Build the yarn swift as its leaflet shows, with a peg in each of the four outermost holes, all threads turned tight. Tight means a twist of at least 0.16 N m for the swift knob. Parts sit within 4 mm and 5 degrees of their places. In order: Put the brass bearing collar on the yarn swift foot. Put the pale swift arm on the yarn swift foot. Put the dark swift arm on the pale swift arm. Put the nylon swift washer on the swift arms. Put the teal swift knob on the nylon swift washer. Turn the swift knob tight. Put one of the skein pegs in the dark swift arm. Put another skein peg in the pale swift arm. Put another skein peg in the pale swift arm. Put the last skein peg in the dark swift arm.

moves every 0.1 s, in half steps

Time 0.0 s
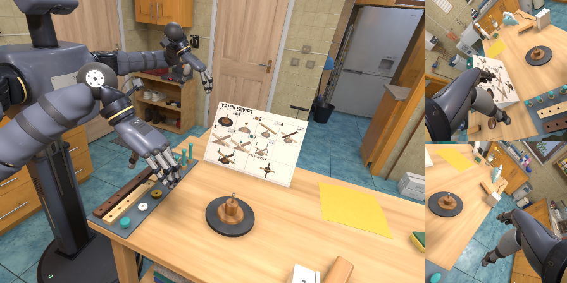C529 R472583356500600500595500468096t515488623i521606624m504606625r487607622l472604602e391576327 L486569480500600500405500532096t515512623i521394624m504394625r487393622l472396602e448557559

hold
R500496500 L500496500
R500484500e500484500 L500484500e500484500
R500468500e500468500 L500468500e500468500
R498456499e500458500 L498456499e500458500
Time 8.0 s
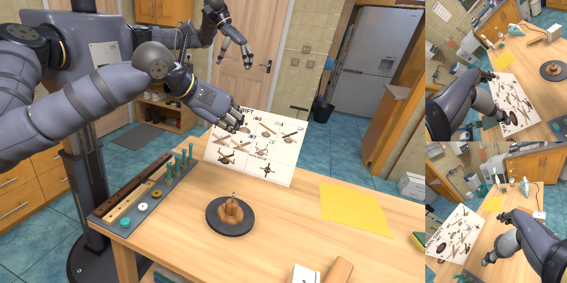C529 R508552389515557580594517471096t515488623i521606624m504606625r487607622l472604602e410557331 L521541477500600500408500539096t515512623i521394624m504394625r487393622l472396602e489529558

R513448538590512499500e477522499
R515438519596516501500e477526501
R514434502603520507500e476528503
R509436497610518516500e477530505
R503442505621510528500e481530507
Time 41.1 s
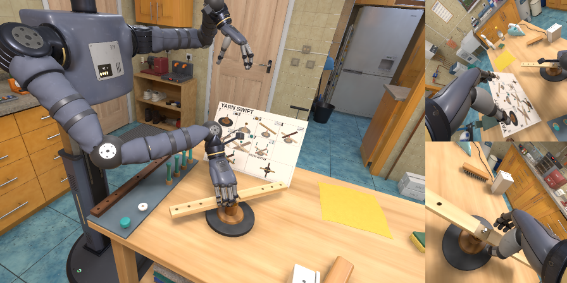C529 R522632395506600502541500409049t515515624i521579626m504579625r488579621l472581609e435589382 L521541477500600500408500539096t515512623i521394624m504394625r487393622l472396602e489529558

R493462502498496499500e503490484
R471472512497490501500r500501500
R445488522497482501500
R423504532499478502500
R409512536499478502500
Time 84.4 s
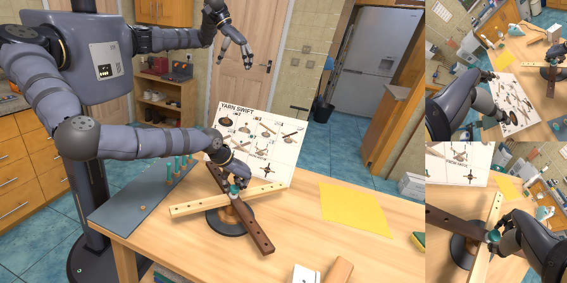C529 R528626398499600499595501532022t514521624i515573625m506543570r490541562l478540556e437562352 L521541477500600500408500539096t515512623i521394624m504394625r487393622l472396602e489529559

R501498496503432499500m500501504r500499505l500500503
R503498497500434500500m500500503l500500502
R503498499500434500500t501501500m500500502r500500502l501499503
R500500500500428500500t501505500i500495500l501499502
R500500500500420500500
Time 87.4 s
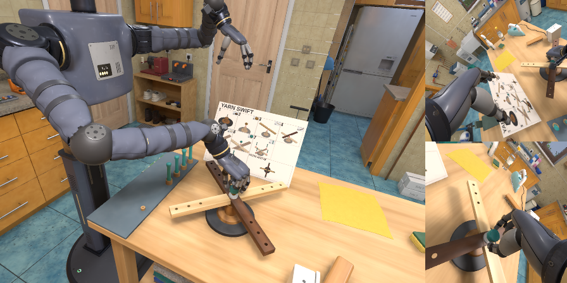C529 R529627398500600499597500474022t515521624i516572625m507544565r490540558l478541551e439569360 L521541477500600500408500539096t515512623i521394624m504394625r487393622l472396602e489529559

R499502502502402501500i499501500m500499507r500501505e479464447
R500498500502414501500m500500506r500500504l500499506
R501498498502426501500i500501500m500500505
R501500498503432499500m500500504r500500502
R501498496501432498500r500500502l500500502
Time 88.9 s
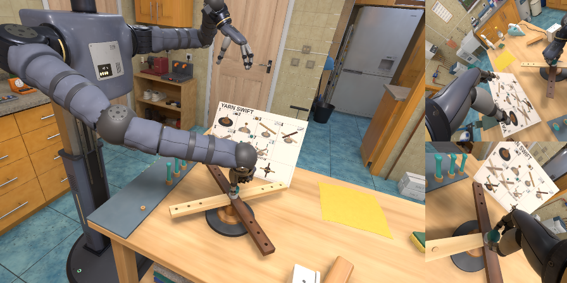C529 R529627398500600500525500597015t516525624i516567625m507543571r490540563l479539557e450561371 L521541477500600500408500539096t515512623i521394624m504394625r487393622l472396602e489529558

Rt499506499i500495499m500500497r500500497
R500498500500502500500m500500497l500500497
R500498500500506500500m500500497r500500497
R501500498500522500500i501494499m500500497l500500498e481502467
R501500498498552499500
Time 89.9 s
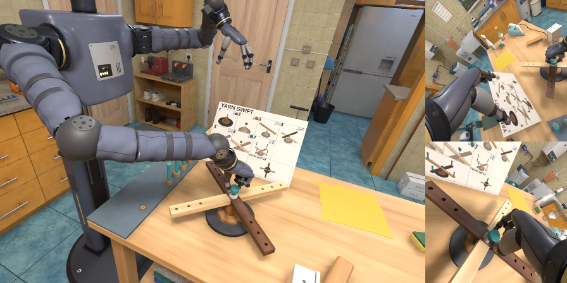C529 R529626398500600499584500554015t514526624i516568625m507544564r490541557l478540552e438562353 L521541477500600500408500539096t515512623i521394624m504394625r487393622l472396602e489529558

R500500500502572501500t503513497i502486496r500501499
R498500499500574500500t503515496i502484496r500501499l500501499
R498500499500584500500t503516495i502483495
R500500500500596500500t503516496r500501499
R500500500499602502500
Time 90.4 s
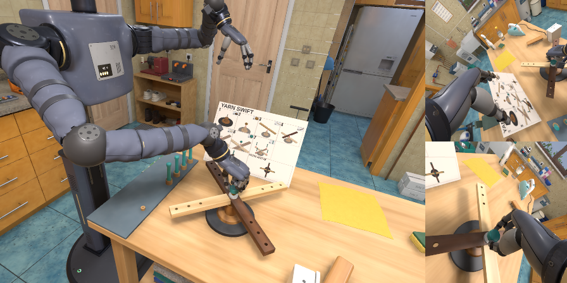C529 R529626398501600501596500472015t515526624i515568625m507545563r490543556l478542551e437568357 L521541477500600500408500539096t515512623i521394624m504394625r487393622l472396602e489529559

R500500500499606502500
R500500500499606502500e546512586
R500500500497602501500t502513497i502487497
R497500501497572501500t501505499i501495499
R497500501499532502500t501500500i500501500
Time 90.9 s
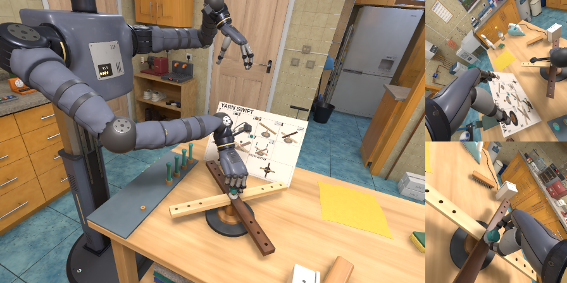C529 R529626398501600500547499412016t514526624i515568625m507545563r490543556l478542551e447572377 L522541477500600500408500539096t515512623i521394624m504394625r487393622l472396602e489529558

R498500499499474502500t501498500i500502500
R498500499499424502500t501497500i500503500e470496430
R496502499499400502500t500496500i500503500
R496500499500394500500e457482415
R498500499500394500500i500502500m500499504r500499502l500499501
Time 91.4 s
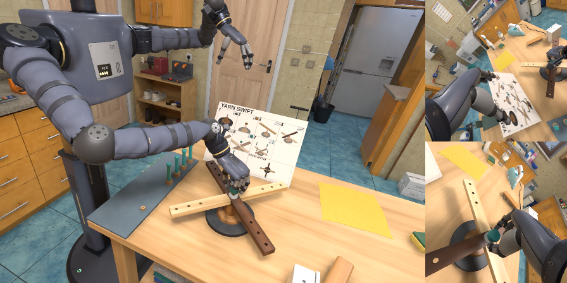C529 R529627398500600499595500468023t515521624i515572625m507545563r490543556l478542551e440570362 L521541477500600500408500539096t515512623i521394624m504394625r487393622l472396602e489529559

R498500499500398500500m500498507r500498506l501498505
R500500500502410501500m500498508r500499505l500498504e488460457
R501498498502422501500m499500506r500499503l501498504
R501498498502430501500m499500504r500498503l501499504
R501498498502432501500r500498504l501500504
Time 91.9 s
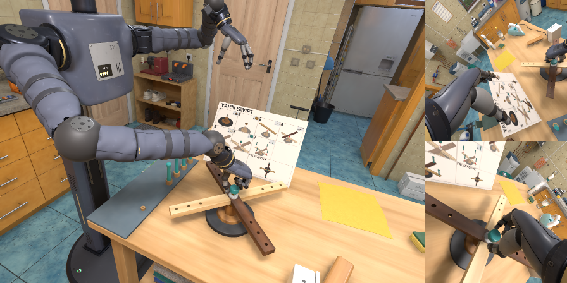C529 R528627398499600499590501543023t515521624i515573626m506543573r490540562l479539557e437562352 L521541477500600500408500539096t515512623i521394624m504394625r487393622l472396602e489529558

R503498499502432501500m500500502r500499503
R503498499500432500500t500501500i500499500r500501503l500500502
R500500500500428500500t500505500i500494500
R500500500500420500500
R499500502501422498500t500505500i500494500
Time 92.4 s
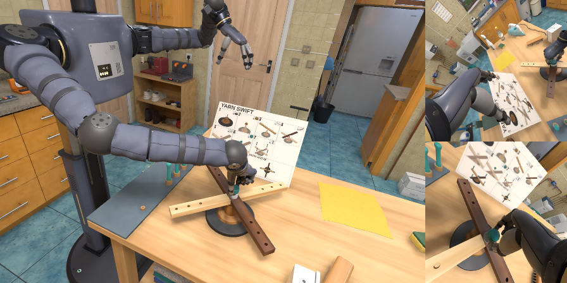C529 R529626398500600499543501591017t515525624i515570626m506543574r490540566l479539560e444563362 L521541477500600500408500539096t515512623i521394624m504394625r487393622l472396602e489529558

R499500502501448498500t500501500i500497499
R500500500500482500500t500506498i501492498m500500499r500500499l500500499
R501500498500526500500t501514496i502487496m500500497r500500497l501500497
R499500497498562499500t501518495i502485496e456506432
R497500497500574500500m500500497r500500497
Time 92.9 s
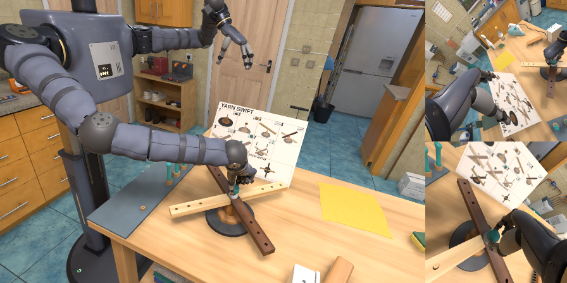C529 R529627398500600499555501584015t514526624i515568625m506543571r490540563l479539557e444563362 L521541477500600500408500539096t515512623i521394624m504394625r487393622l472396602e489529558

R498500499500574500500i502485496m500500497r500500497l501500497
R498500499500572500500m500500497
R497500501501570498500m500500497r500500497e472510475
R497500501501570498500m500500497r500500497l500500498
R498500499500570500500
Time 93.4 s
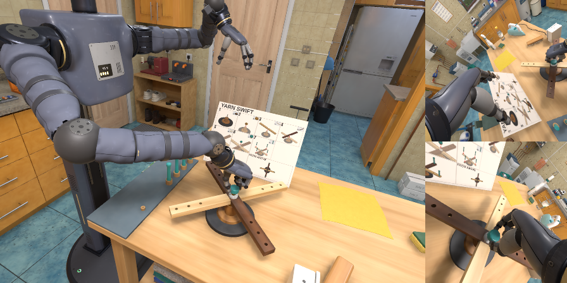C529 R529627398500600500595500532014t513527624i516568625m506543567r491540559l479539554e436563352 L522542477500600500408500539096t515512623i521394624m504394625r487393622l472396602e489529559

R500500500500576500500t505515496m500500497r499501497l500501498
R500500500500586500500
R500500500500596500500
R499500502499602502500m500501498r500501499l500501499
R499500502497606501500
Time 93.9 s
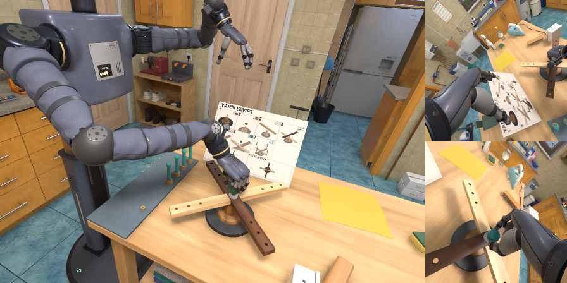C529 R529627398500600501591500458015t515526624i516568625m506544564r490541557l479540552e439571361 L521541477500600500408500539096t515512623i521394624m504394625r487393622l472396602e489529558

R499500502497606501500e547512590
R499500502497596501500t502510498i501490498
R499500502497562501500t500503500i500498500m500500501
R499500502499516502500t500499500i500501500
R498500499499456502500t501498500i500502500
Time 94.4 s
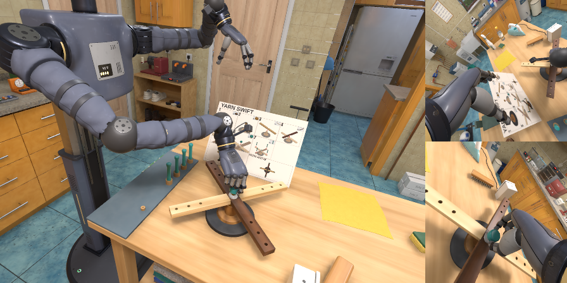C529 R529626399500600500551500414017t514525624i515570626m506544564r490541557l479541552e447572378 L522541477500600500408500539096t515512623i521394624m504394625r487393622l472396602e489529558

R499500497499412502500t501496500i500503500e463494419
R497500497500396500500
R498500499500394500500t500498500
R498500499500394500500t500499500m500499505r500500503l500499504e467474431
R500498500500398500500t500499500i500501500m500499507r500499504l500499503e480458443
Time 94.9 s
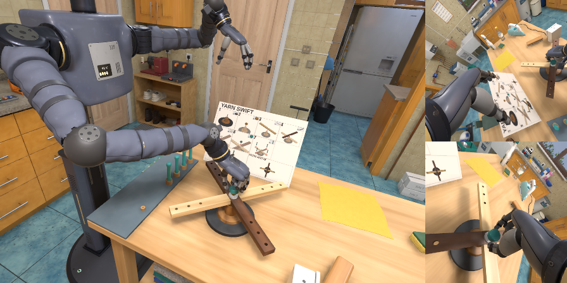C529 R528627398500600499599500483021t515522624i515572626m506544565r490541557l479541552e438569358 L521541477500600500408500539096t515512623i521394624m504394625r487393622l472396602e489529559

R500498500502410501500m500499507r500499507l500499506
R501498498503422499500t500499500m500500505
R501500496501430498500m500500504r500500504l501499504
R501498496500432500500l500500502
R503498499502432501500r500500502
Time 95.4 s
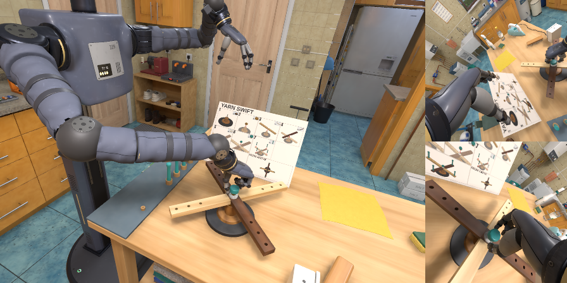C529 R528627398500600499581501559022t515521624i515573626m506543574r490540565l479539559e438562353 L521541477500600500408500539096t515512623i521394624m504394625r487393622l472396602e489529559

R502498501502430501500t501504500i500494500l500500501
R502500501500424500500
R502500501501418498500i500494500
R499500502501432498500t500503500i500499499
R497500501500460500500t500502500i501495499
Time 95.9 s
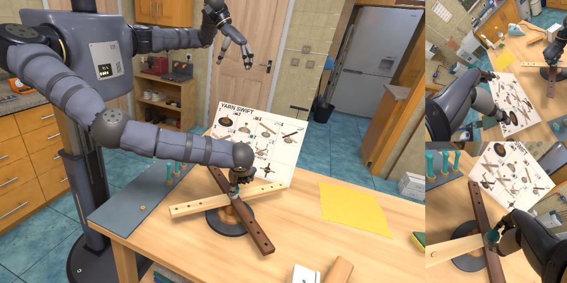C529 R529627398500600500529500596017t516524624i515569625m506543574r490540566l479539560e448563368 L522541477500600500408500539096t515512623i521394624m504394625r487393622l472396602e489529559

R498500499500484500500t500509498i501489497m500501498r500500498l500500498
Rt500515496i502483496m500500497r500500497l501500497
Rt500517495i502483495m500500497
Rm500500497r500500497l501501497
Rm500500497r500500497
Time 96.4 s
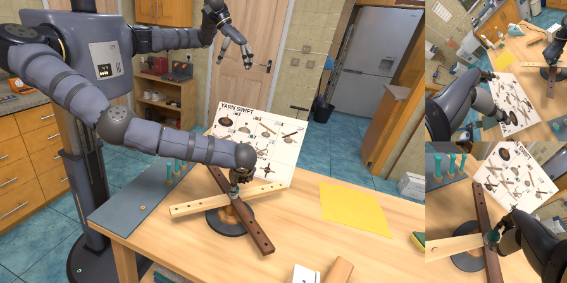C529 R529627398500600500525499597015t516525624i515567625m507544570r490540562l479540556e450562371 L521541477500600500408500539096t515512623i521394624m504394625r487393622l472396602e489529559

Rm500500497l500500498
Rm500500497r500500497l500500498
R501498498
Rm500500497r500501497l500501498
hold
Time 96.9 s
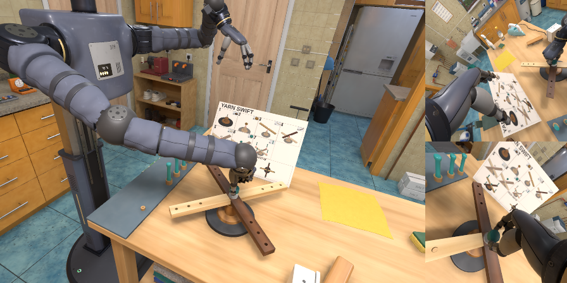C529 R529627398500600500525500597015t516525624i515567625m507544566r491541558l479540553e450562371 L521541477500600500408500539096t515512623i521394624m504394625r487393622l472396602e489529559

Rm500500497l500501498
Rm500501498r499501498
hold
R499498497498504499500
R499500497498514499500m500501499r500502499l500501499
R501500496500544500500e467506446
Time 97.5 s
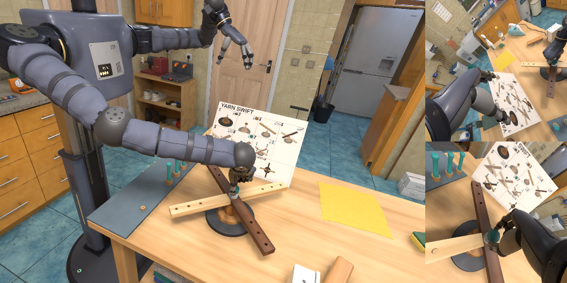C529 R529627398500600500530500595015t515525624i515567625m507545563r490542556l478541551e448562368 L522541477500600500408500539096t515512623i521394624m504394625r487393622l472396602e489529559

R501500496500572500500
R499498496500580500500
R499500497500574500500
R499500497500570500500
R499498497500568500500e482496478
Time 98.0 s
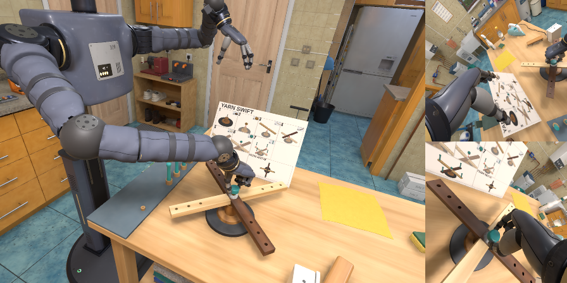C529 R529627398499600499582501557016t515526624i515567625m507545562r490543556l478542551e439561353 L522541477500600500408500539096t515512623i521394624m504394625r487393622l472396602e489529559

R499500497501568498500
R499500497501568498500
R498500499500570500500
R498500499499584502500
R499500497500598500500e522526545
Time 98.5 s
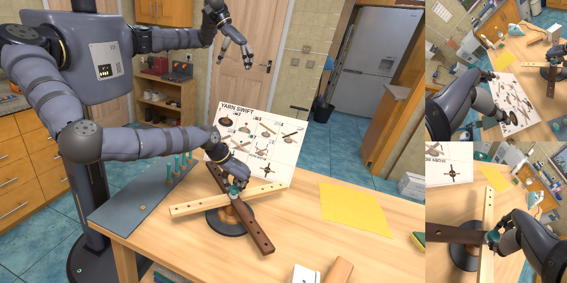C529 R529627398500600500600500492016t515526624i515567625m507545562r490543556l478542551e438566355 L522541477500600500408500539096t515512623i521394624m504394625r487393622l472396602e489529558

R498498499500606500500
R498498499500608500500e542518578
R498500499499608502500
R498498499499598502500t501511497i502488497
R498498499497564501500t500504499i500497499
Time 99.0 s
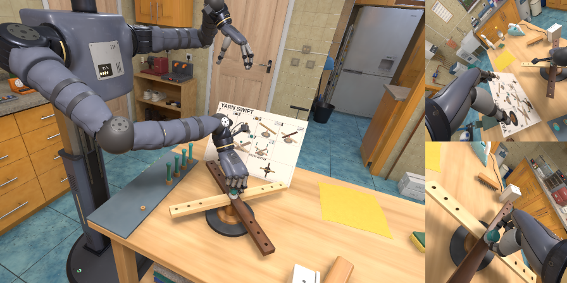C529 R529627398500600501557500418016t515525624i515567625m507545562r490543556l478542551e448570376 L522541477500600500408500539096t515512623i521394624m504394625r487393622l472396602e489529559

R497500501497518501500t500499500i500501500
R498500499500460500500t500498500i499503500e486496458
R497500497500414500500t500497500i500503500
R497500497500394500500
R498500499502390501500e454480412
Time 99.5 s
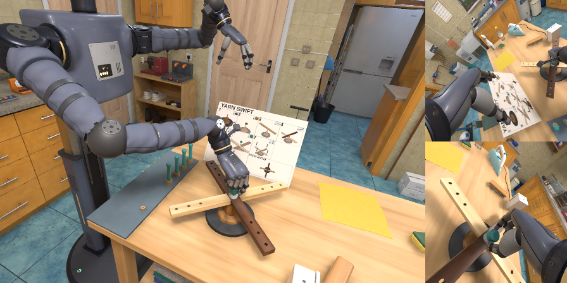C529 R529627398500600499580499440021t515522624i515571625m507545562r490543556l478542551e443569366 L521541477500600500408500539096t515512623i521394624m504394625r487393622l472396602e489529558

R499498502502392501500i500502500m500499505r500499502l500499501
R499498504502396501500t500499500m500499506r500498506l501498505e472466441
R499500504503408499500t500499501m500500506r500498505l500498504e488460458
R500496500503422499500m500500506r500499507l501498506
R501498498503430499500m500499505r500499505
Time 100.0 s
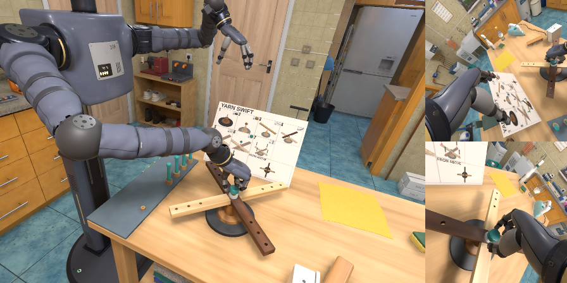C529 R528627398499600499597501524023t515521624i515573625m507545569r490541561l478540555e438560352 L521541477500600500408500539096t515512623i521394624m504394625r487393622l472396602e489529559

R501498498503434499500m500499504r500499504l501500504
R500498500501434498500m500500503r500500502l500500502
R502498501501434498500r500500501
R502500501500430500500t500506500i500496500
R502500501500422500500
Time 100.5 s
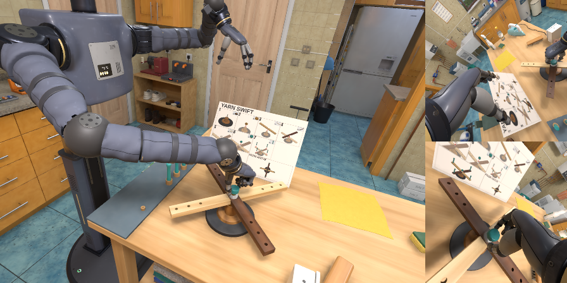C529 R529627398500600499564501577022t515522625i515572625m507544574r490540566l478539559e441562357 L521541477500600500408500539096t515512623i521394624m504394625r487393622l472396602e489529559

R499500502500420500500i500496500
R499500502500442500500t500501500i500499500
R500498500500474500500t501507498i501493498m500500498r500500499l500500499
R501500498498518499500t501514496i502488497m500500497r500500497l501500497
R499500497498556499500t501517495i502485496e458506432
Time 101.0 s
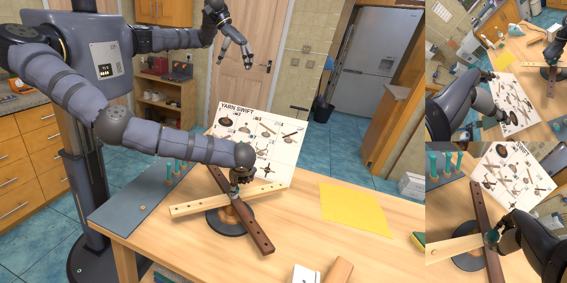C529 R529627398500600499534501594016t516525624i516568625m507544573r490540565l478539558e448562367 L522542477500600500408500539096t515512623i521394624m504394625r487393622l472396602e489529559

R497498497501572498500m500500497r500500497l501501497
R498498499501572498500t501516495i501485496m500500497r500500497l501501497
R500500500500570500500t502516496m500500497
R500500500500568500500m500500497r500500497l500500498e479494473
R498498499500568500500m500500497r500500497l500500498e483512486
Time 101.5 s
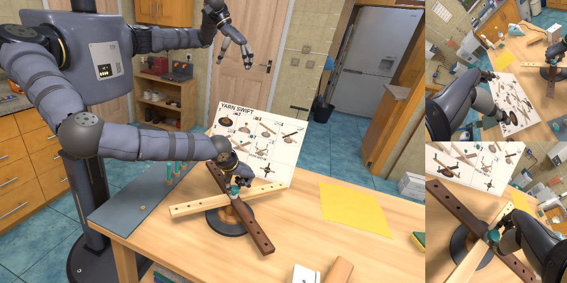C529 R528627398500600499584501554014t515527624i515568625m507544568r490540560l479540554e439560353 L521541477500600500408500539096t515512623i521394624m504394625r487393622l472396602e489529559

R498498499500570500500
R500500500501572498500t503515496m500500497r500501498l500501498
R500500500501582498500
R500498500500592500500m500500497r499501499
R500500500500600500500e527526553
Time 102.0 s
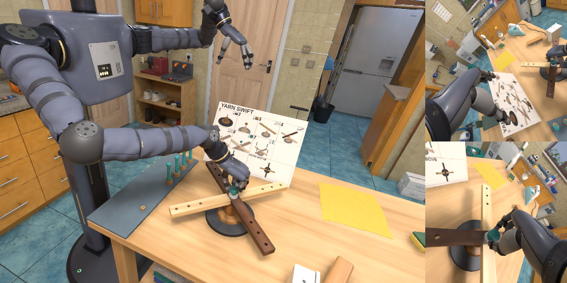C529 R528627398500600500599500484014t516527624i515569625m507544564r490541557l479541552e438567356 L521541477500600500408500539096t515512623i521394624m504394625r487393622l472396602e489529558

R502500501500606500500m500501498r499501499l500501499
R501498498499610502500
R501498498499610502500r500501499e550508600
R500500500497586501500t501508498i501493498
R498500499497546501500t500501500i500501500m500499501r500499501l500499501
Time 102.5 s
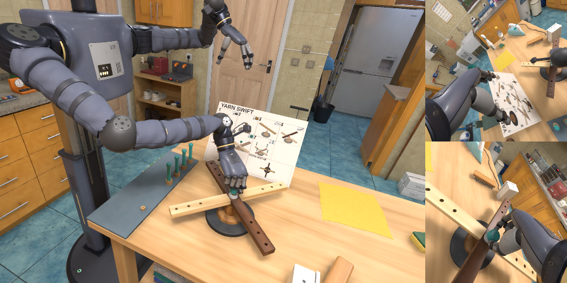C529 R529627398501600500545500411015t515526624i515568625m507545562r490542556l478542551e448570377 L522541477500600500408500539096t515512623i521394624m504394625r487393622l472396602e489529558

R498500499499490502500t500499500i500502500r500499501
R499500497500434500500t501497500i500503500e474496435
R499500497500402500500t500497500i500503500
R497500497500392500500t500498500i500502500
R498500499500392500500i500499500e458478420
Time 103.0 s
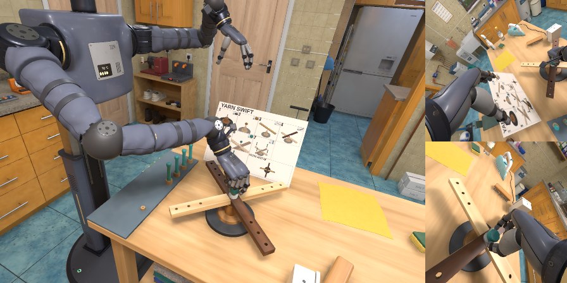C529 R529627398500600500586500449021t515523624i515572625m507544563r490541557l478541552e442569363 L521541477500600500408500539096t515512623i521394624m504394625r487393622l472396602e489529559

R499500502500394500500t500498500i500499500m500500503r500500502l501500502
R499498502502402501500i500500501m500500506r500500504e482462450
R500500500502416501500i500502501m500500506l501499505
R501498498503428499500i500501500m500500506
R501498498503432499500m499500505r500500502l500499504
